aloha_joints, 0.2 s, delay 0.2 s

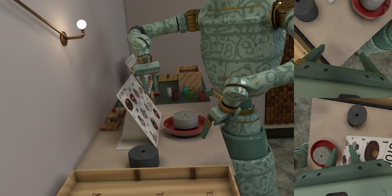R joints 84 53 -87 108 107 -80 16, 479 -196 260, 14 28 -95, 88 -48 -1, 36. L joints 65 36 -80 81 116 -76 -48, 482 127 139, -12 -47 -87, -97 26 -1, 110. Torso joints 365. Base. Camera 1345 654 603, -67 -68 -30, -69 72 -10
[1.138, 0.635, -1.400, 1.410, 2.031, -1.328, -0.841, 1.00, 1.461, 0.926, -1.518, 1.889, 1.861, -1.403, 0.286, 0.33, 0.365, 0.000, 0.000, 0.000]

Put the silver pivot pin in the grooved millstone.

[1.138, 0.634, -1.401, 1.410, 2.030, -1.329, -0.840, 1.00, 1.557, 1.074, -1.474, 1.791, 2.044, -1.537, 0.239, 0.33, 0.365, 0.000, 0.000, 0.000]
